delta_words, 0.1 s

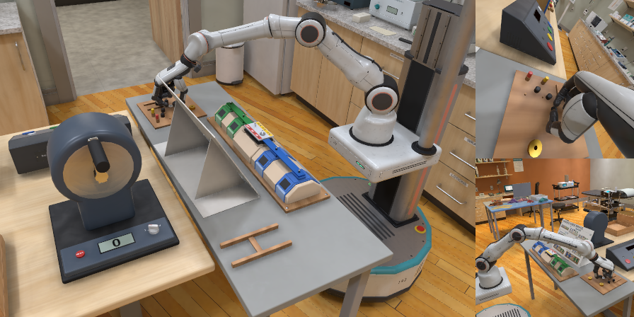R -260 810 1473, 0 100 -1, -100 0 -7, 3, tips 24 49 154, 26 84 157, 9 62 97, -14 57 87, -30 56 78. Base. Camera 825, 1 59 81, 100 -2 0

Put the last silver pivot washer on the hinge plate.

R left 1 up 4 tipaway 0 close 3t501503499i500498499m500501498r499502498l500501499 B500500500
